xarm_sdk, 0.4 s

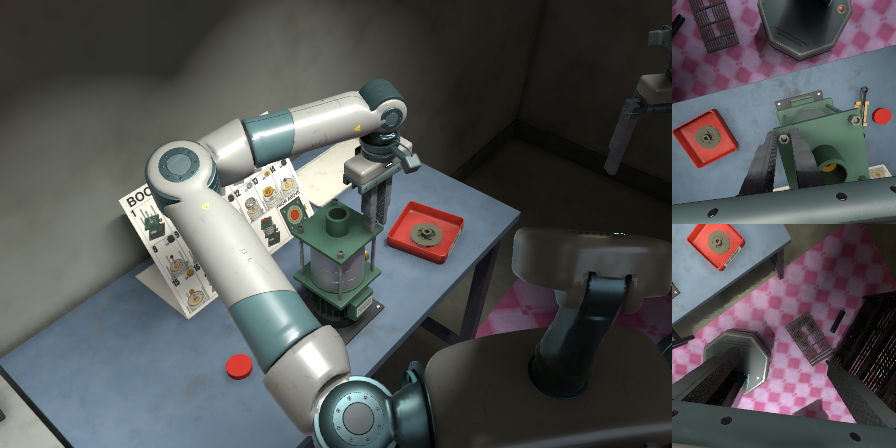R 455 -345 419, 1 0 -100, 0 -100 0, 128. L 529 122 270, 0 0 -100, -58 82 0, 21. Base. Camera -313 318 1088, 71 -10 -69, -14 -99 0
right.set_servo_cartesian([454.9, -345.0, 418.5, 180.0, -0.3, 0.0])
right.set_gripper_position(850)
left.set_servo_cartesian([529.1, 122.2, 269.8, -179.9, 0.1, -144.9])
left.set_gripper_position(140)
base.move(0.0, 0.0, 0.0)

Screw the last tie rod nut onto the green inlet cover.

right.set_servo_cartesian([454.8, -345.2, 418.4, 180.0, -0.3, 0.0])
left.set_servo_cartesian([529.5, 122.5, 269.4, -179.5, -0.3, -78.8])
